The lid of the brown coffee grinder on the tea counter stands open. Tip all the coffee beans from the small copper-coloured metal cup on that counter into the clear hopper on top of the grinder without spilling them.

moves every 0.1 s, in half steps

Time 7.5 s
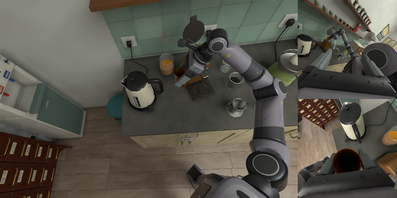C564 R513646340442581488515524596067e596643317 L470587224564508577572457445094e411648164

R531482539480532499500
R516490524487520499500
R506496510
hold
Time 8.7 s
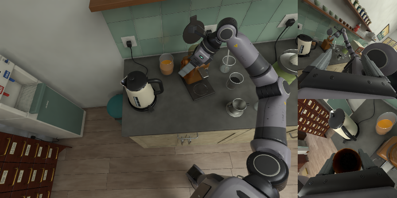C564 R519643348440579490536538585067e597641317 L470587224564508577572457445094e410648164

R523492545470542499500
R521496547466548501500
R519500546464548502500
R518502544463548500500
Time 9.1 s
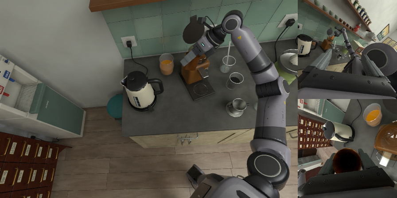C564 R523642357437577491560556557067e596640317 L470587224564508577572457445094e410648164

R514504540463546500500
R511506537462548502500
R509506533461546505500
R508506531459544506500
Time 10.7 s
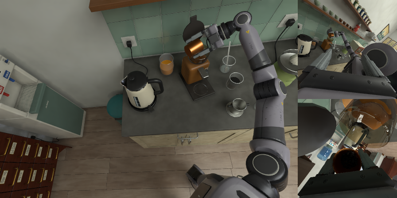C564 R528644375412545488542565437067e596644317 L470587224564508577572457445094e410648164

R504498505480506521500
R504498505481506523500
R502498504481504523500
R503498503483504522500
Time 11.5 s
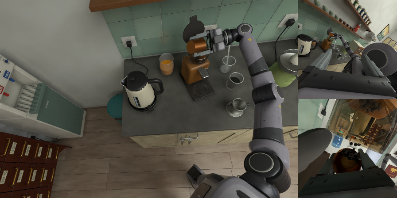C564 R530643377402510486517556419067e597651315 L470587224564508577572457445094e410648164

R505492502488500522500e488524498
R503496503490500517500
R501498502492500512500
hold
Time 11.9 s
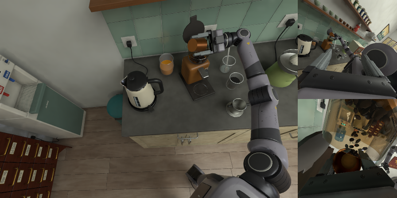C564 R531641378401496486510551415067e595654315 L470587224564508577572457445094e410648164

R502498499
hold
R500500500
hold
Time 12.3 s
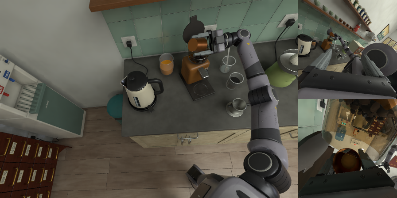C564 R531641378401495486510551415067e595655315 L470587224564508577572457445094e410648164

hold
hold
hold
hold
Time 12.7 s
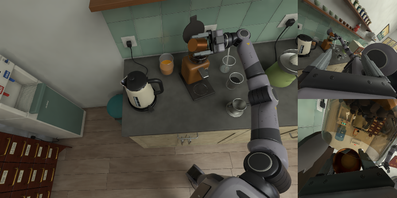C564 R531641378401496486510551415067e595655315 L470587224564508577572457445094e410648164

R500498500504500494500
R499498498510500483500
R497498488519498468500
R495500476528496456500
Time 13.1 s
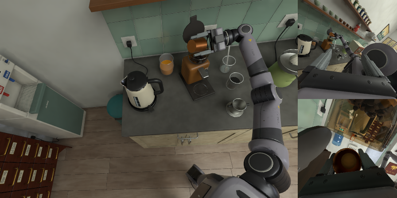C564 R531641376402513485520557420067e596651315 L470587224564508577572457445094e410648164

R490504459535494449500
R483508442543490448500
R472516427548484453500
R465520419551476460500
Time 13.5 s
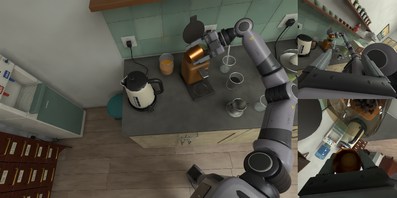C564 R526644363415551488548567443067e605644312 L470587224564508576572457445094e410648164

R458526413553470470500
R454532413553464476500
R449538411551460481500
R444542415549456487500
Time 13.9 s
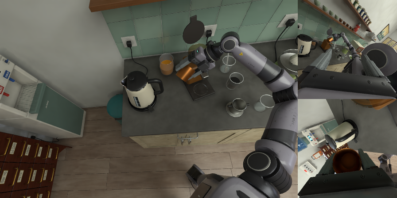C564 R516651345428568490569571486067e610640310 L470587224564508576572457445094e410648164

R441546418547454489500
R439550424545454493500
R436554427545452495500
R436558433543450495500
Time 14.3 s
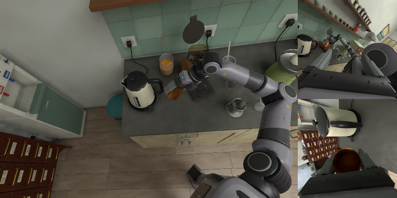C564 R503662329435575491569564534067e604647312 L470587224564508577572457445094e410648164

R436560438544448497500
R438560443542446498500
R440560449540444499500
R440562453540444499500
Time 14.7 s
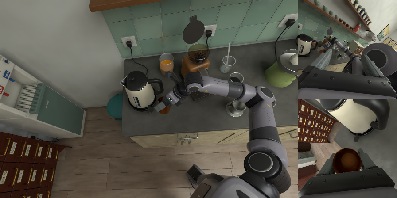C564 R490675317439579490548546575067e592657315 L470587224564508577572457445094e410648164

R443560461539444501500
R444558464539442501500
R448558467539442501500
R448558467538440504500
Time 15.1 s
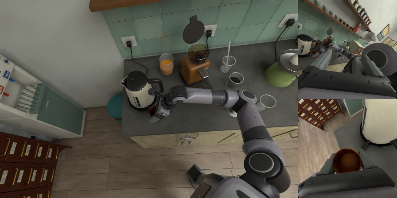C564 R478687310443581489511521597067e580664315 L470587224564508577572457445094e410648164

R449560471536440505500
R450562473535440505500
R452566477523454504500
R456570477512470502500
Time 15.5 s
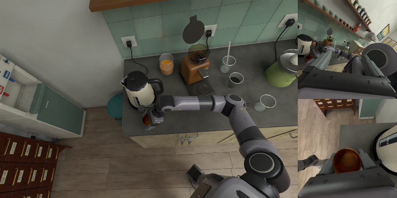C564 R468701305445582485474501597067e570669314 L470587224564508577572457445094e410648164

R472564483503486501500
R485550491501494502500
R497532497
R499520498
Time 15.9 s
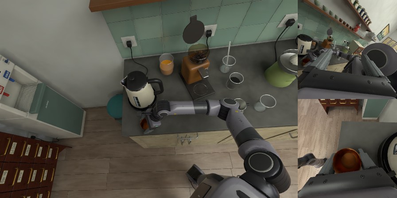C564 R464710303445582483469500595067e567674311 L470587224564508577572457445094e410648164

hold
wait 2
R500502500500500500527
hold
hold
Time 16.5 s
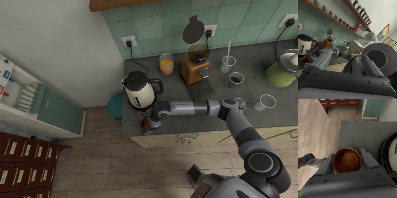C564 R465711303445582483469500595092e567674311 L470587224564508577572457445094e410648164

R500502500
hold
hold
R503494501
R510482504
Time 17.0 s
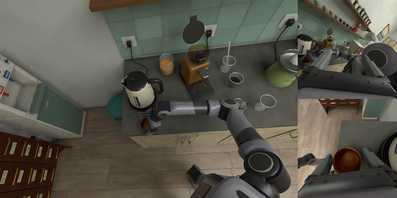C564 R465710303445582483469500595094e567674311 L470587224564508577572457445094e410648164

R520462507
R530442509
R532426511
R530420509
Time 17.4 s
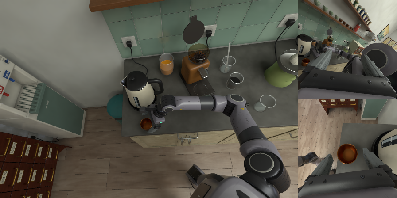C564 R471698305445582483470499595094e571669314 L470587224564508577572457445094e410648164

R525418507
R520418507
R515430505
R508448503
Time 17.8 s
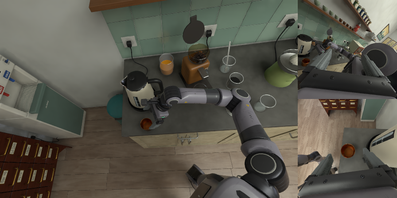C564 R475682306445582483469499595094e573662317 L470587224564508577572457445094e410648164

R504470500
R501486502500502500500
hold
R500500500
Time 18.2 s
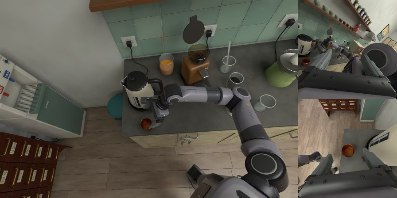C564 R475679306445582483470499595094e573661317 L470587224564508577572457445094e410648164

hold
hold
hold
hold
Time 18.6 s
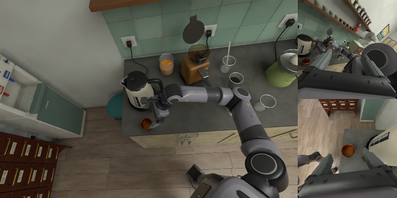C564 R475680306445582483470499595094e573661317 L470587224564508577572457445094e410648164

hold
hold
hold
hold
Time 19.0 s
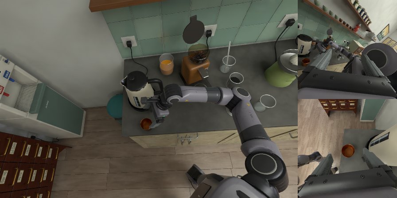C564 R475680306445582483470499595094e573661317 L470587224564508577572457445094e410648164

done
